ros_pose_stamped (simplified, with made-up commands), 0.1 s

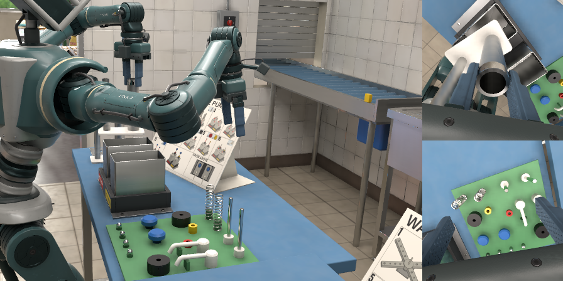R 361 -415 316, 14 -6 -99, -44 -90 -1, 101. L 355 46 351, 1 -2 -100, 28 -96 2, 35. Base. Camera -458 -1290 623, 62 73 -28, 77 -64 4
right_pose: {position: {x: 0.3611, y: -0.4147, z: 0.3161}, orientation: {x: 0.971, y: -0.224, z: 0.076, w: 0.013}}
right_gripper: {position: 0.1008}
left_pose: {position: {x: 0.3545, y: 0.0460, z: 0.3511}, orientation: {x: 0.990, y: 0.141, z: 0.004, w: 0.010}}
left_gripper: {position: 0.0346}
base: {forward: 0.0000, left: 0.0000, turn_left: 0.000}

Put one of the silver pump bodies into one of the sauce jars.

right_pose: {position: {x: 0.3610, y: -0.4149, z: 0.3163}, orientation: {x: 0.971, y: -0.224, z: 0.076, w: 0.013}}
left_pose: {position: {x: 0.3412, y: -0.0043, z: 0.3481}, orientation: {x: 0.986, y: 0.167, z: 0.004, w: 0.010}}
left_gripper: {position: 0.0237}
